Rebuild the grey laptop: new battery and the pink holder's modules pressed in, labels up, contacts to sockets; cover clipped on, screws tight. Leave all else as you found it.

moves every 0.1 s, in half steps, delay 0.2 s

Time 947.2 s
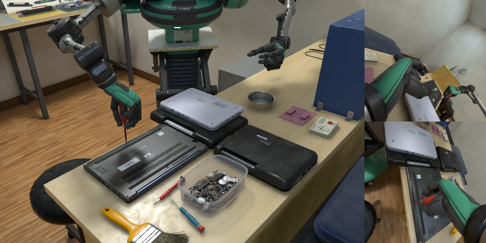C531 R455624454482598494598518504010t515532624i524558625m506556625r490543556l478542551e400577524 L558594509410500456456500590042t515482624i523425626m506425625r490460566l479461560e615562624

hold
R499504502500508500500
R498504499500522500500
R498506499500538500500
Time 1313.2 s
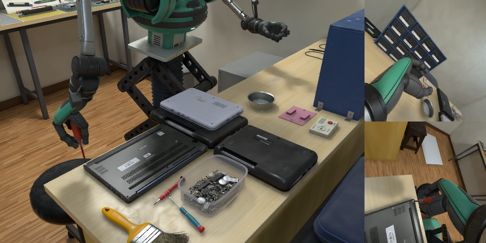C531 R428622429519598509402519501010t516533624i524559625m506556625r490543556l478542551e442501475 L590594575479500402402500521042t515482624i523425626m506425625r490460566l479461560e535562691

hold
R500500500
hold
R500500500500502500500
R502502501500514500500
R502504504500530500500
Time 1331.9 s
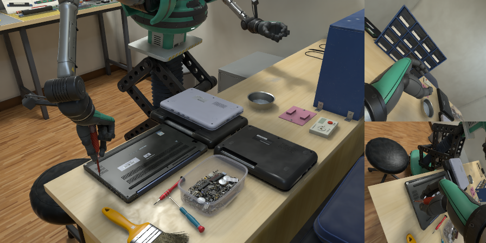C531 R442623416506598480519518596010t515532624i524558625m506556625r490543556l478542551e438520465 L590595575479500402402500521042t515482624i523425626m506425625r490460566l479461560e535562691

R498504499501586498500
R498506499500588500500
R498504499502584501500
R498504499503574500500
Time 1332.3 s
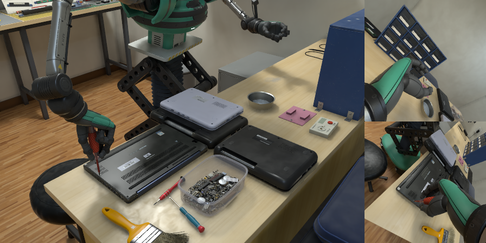C531 R442623416495598480568518571010t515532624i524558625m506556625r490543556l478542551e436518467 L590595575479500402402500521042t515482624i523425626m506425625r490460566l479461560e535562691

R498504499501558498500
R497504500500534500500
hold
hold
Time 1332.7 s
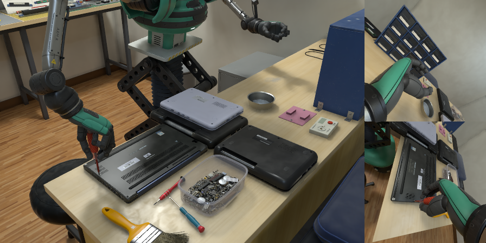C531 R442623415487598485593517532010t515532624i524558625m506556625r490543556l478542551e435514470 L590595575479500402402500521042t515482624i523425626m506425625r490460566l479461560e535562691

Rt503516495
hold
R500502500
R500500500
R501500498
R503500497
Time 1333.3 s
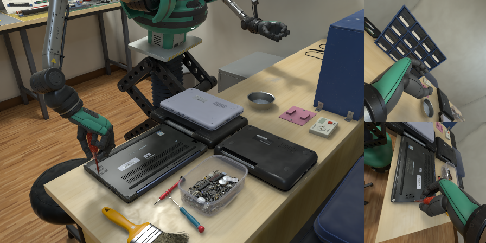C531 R442623416486598485594518530010t515532624i524558625m506556625r490543556l478542551e435513470 L590595575479500402402500521042t515482624i523425626m506425625r490460566l479461560e535562691

hold
R501502498
hold
R500502500
hold
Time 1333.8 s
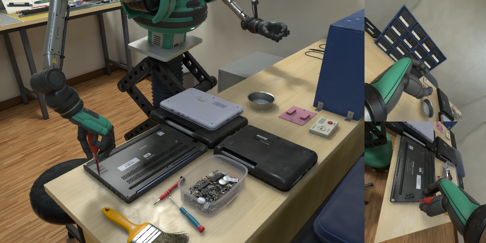C531 R442623415486598485594518530010t516532624i524558625m506556625r490543556l478542551e435514470 L590594575479500402402500521042t515482624i523425626m506425625r490460566l479461560e535562691

hold
R500500500
R500498500
R503498500
hold
R503500500
R500502500
R500502500
hold
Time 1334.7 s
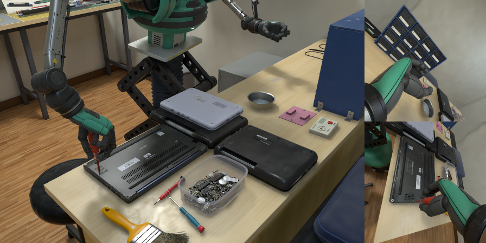C531 R443623415486598485594518530010t516532624i524558625m506556625r490543556l478542551e435513470 L590594575479500402402500521042t515482624i523425626m506425625r490460566l479461560e535562691

hold
R500502500500510500500
R498502499500524500500
R498504499500540500500
R497504497500556500500
R497504497500570500500
